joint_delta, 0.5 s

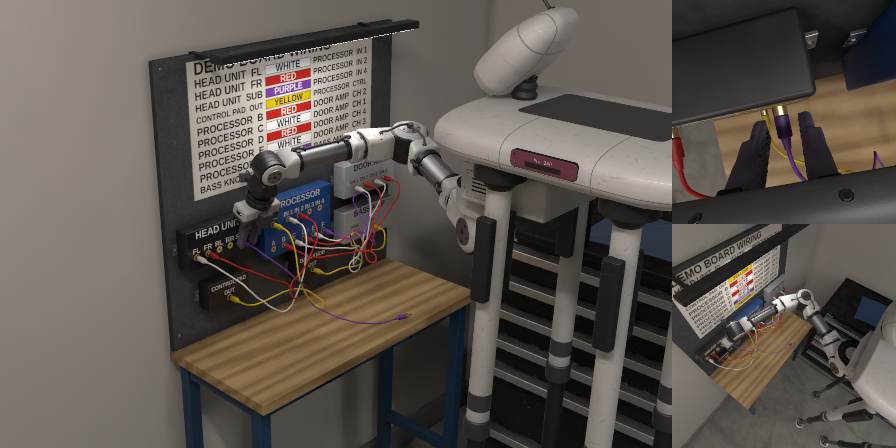R joints 26 106 -92 101 83 -79 76, 787 215 261, 38 1 -92, 1 -100 -1, 26. Torso joints 670. Camera -781 1483 1117, 65 -66 -38, -71 -71 0

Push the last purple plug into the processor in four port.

R598524591644536420606500
